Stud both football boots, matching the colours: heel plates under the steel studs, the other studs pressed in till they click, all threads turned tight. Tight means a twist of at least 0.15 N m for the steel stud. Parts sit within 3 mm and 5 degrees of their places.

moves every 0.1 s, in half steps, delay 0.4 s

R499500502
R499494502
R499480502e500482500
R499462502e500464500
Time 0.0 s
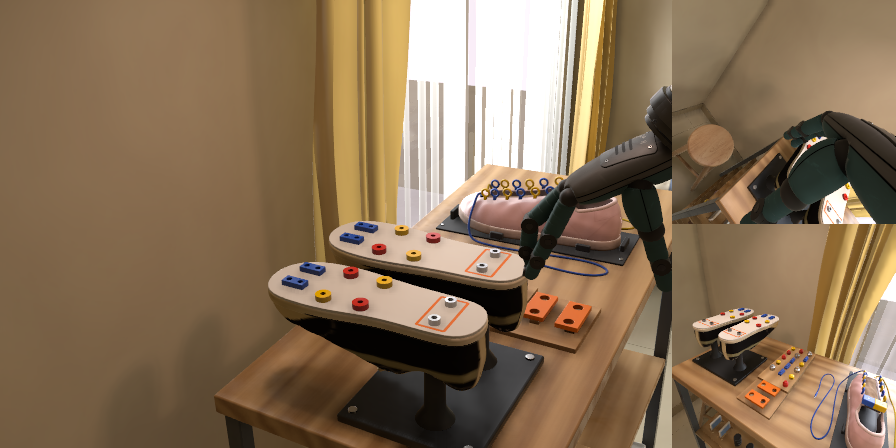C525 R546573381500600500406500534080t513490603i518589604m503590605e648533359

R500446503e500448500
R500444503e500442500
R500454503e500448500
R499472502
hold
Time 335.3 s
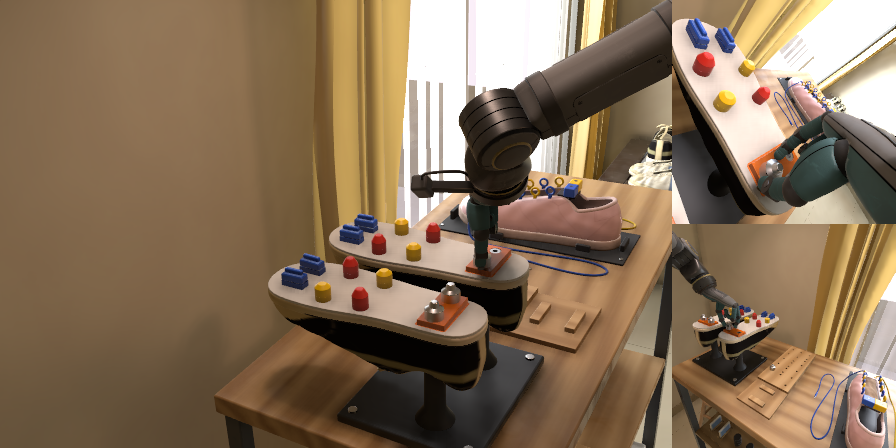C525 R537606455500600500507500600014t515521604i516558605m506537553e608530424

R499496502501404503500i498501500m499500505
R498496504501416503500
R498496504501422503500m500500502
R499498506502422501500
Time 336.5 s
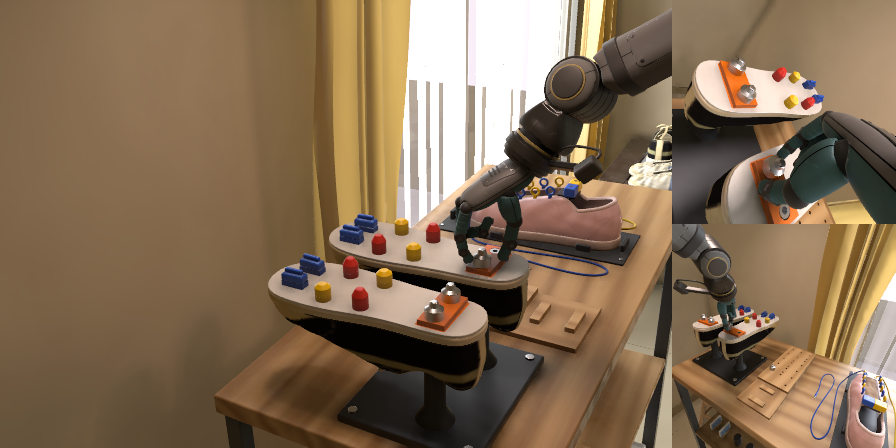C525 R538606454502600500400502492016t514519604i513560605m506536561e626524428

R503500504498346499500t499504500i500495500
R503500504500348500500
R502500501500376500500t500504500i500494500
R502500501498422499500t500504500i500494500
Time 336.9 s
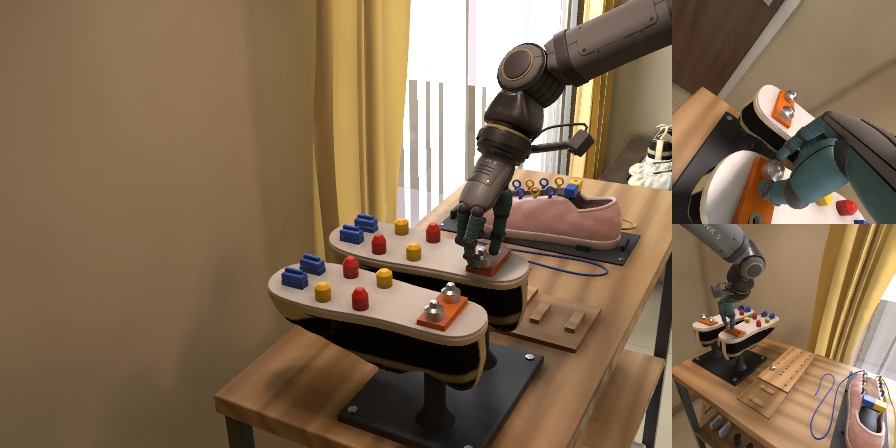C525 R537606454500600500436500423016t513519604i513560605m506536561e617529440

R502500501498464499500i500499500
Rt500499500i500497499
Rt500506498i501490497m500500499
Rt501513496i502484495m500500497
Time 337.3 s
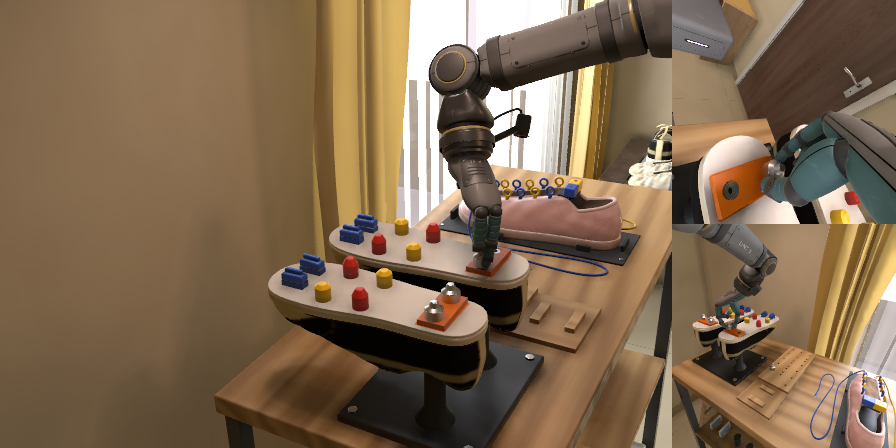C525 R537606454500600500508500400010t513523604i513555606m506537562e604542450

R501498503500504500500t501508498i502490497
R501498503502516501500m500500497
R501498503502534501500m500500497
R501498503502558501500t500508498i501490497
R501498503500584500500t501510497i501488496m500500497
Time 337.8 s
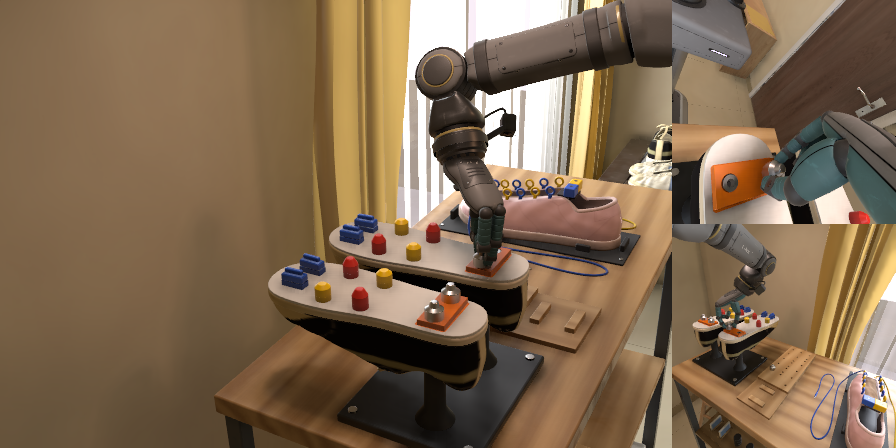C525 R537606454500600500517499402008t513524604i513553605m506537561e600545451

R499498502500612500500t502512497i502487496
R499498502500632500500t502514496i502485495m500500497
R501498503500646500500t502515495i503483494
R501498503500652500500t502517494i503481493m500500498
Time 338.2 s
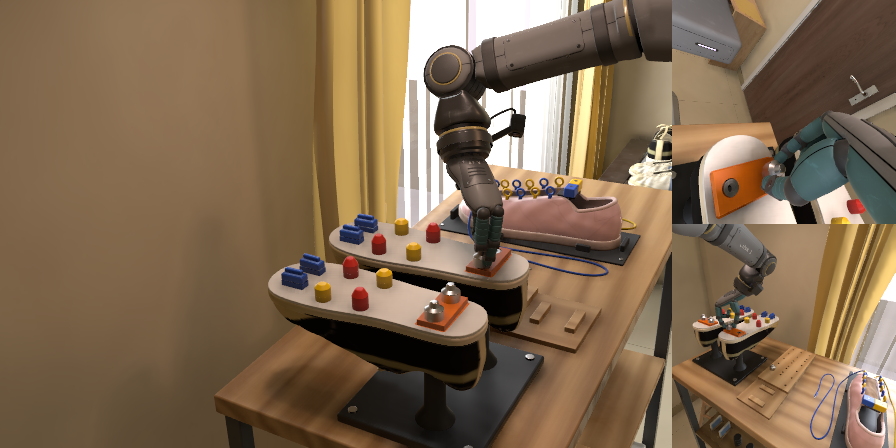C525 R537606454500600500504500400008t512524604i513553605m506537558e603542451

R502498505500652500500m500501498
R502498505499648502500
R504498505501628503500
R504498505502608501500
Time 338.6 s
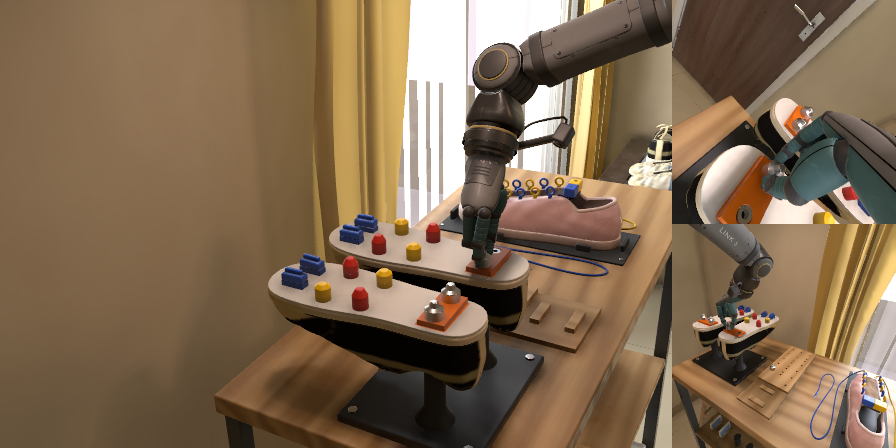C525 R537606454500600500443501417008t513524604i513553605m506537555e614532444

R503498504502592501500
R503498504500584500500
R504498502500580500500
R504498502500578500500
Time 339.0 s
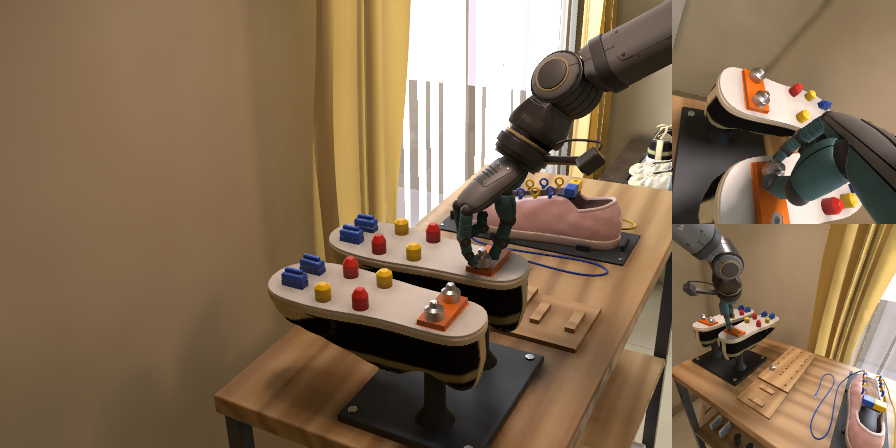C525 R537606454501600500401501483007t512526604i515553606m506538553e624524430

R504500502502578501500t503515495
R504500502503588499500
R503500504503608499500
R503498504503628499500
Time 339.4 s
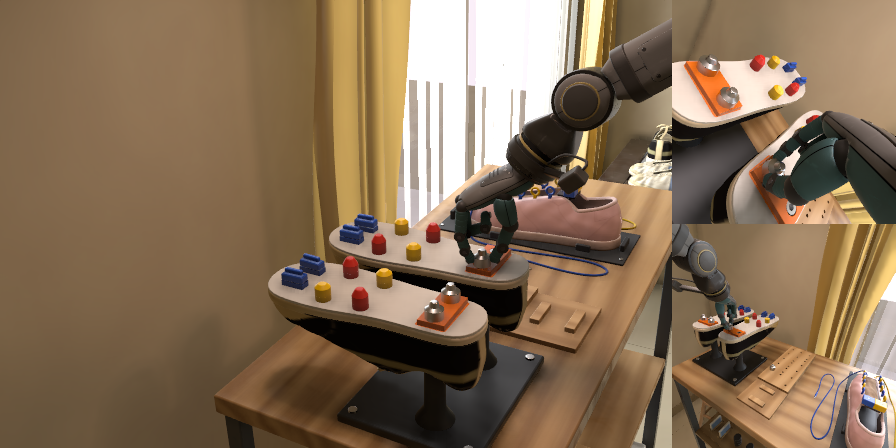C525 R537606454501600499405501531007t513526603i515554606m506538553e628523425

R503498504503644499500
R503498504503650499500
R503498504504652497500
R504498502504652497500
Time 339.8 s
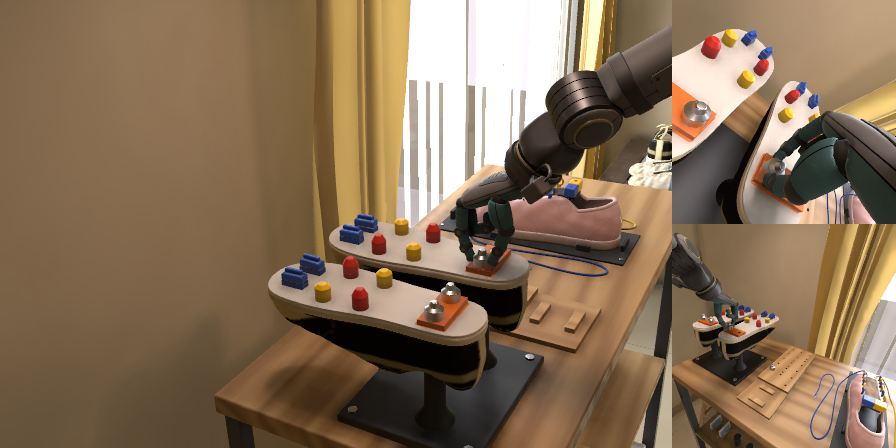C525 R537606454500600499428501570007t513526603i515554606m506538553e626523423

R504500502504652497500
R503500499501634498500t501510497i500490496
R503500499501596498500t500501500i500499500
R503498499500534500500t500499500i500502500
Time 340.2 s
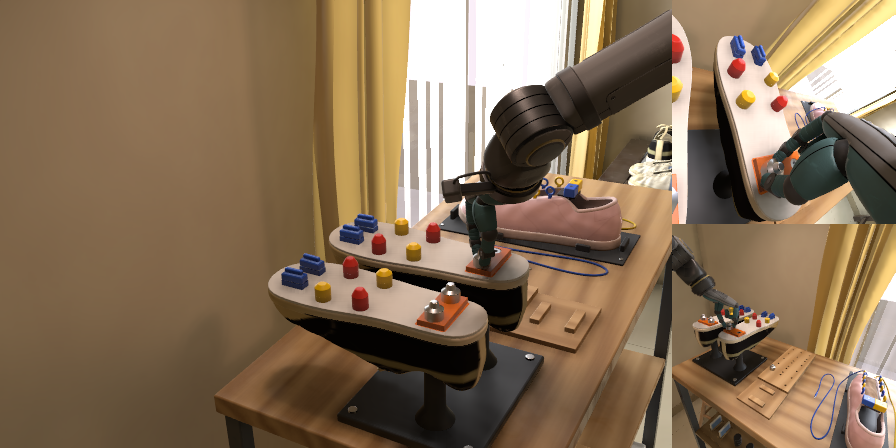C525 R537606454499600499498501600008t514525604i515553606m506538553e612528424

R502498501500460500500i500502500
R502498501500402500500t500499500i500502500
R502498501500364500500t500498500i500503500
R502498501500350500500t500495500i500505500m500499503
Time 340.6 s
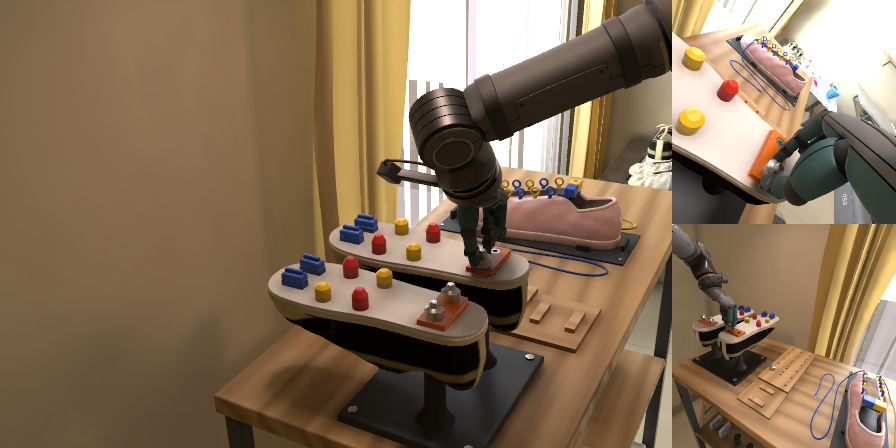C525 R537606455500600500567500575009t514524604i515553606m506538553e597538426

R502498501500346500500t499496500i499504500m500500505
R503498499500348500500m500500505
R503500499500350500500t499500500i498501499m499500505
R503500499500358500500m499499504
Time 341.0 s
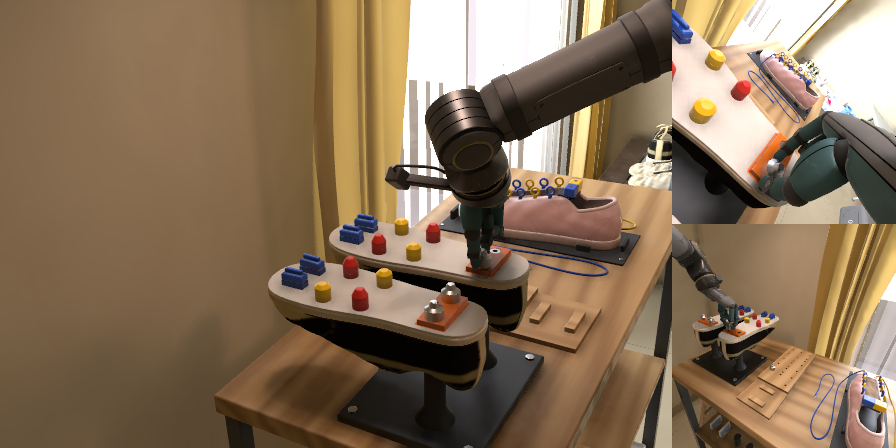C525 R537606455500600500539500592012t514522604i515556606m506538553e603533425

R500498500501380503500i499500500m500499504
R499496502501400503500
R498496504501416503500
R497498505502420501500m500500501
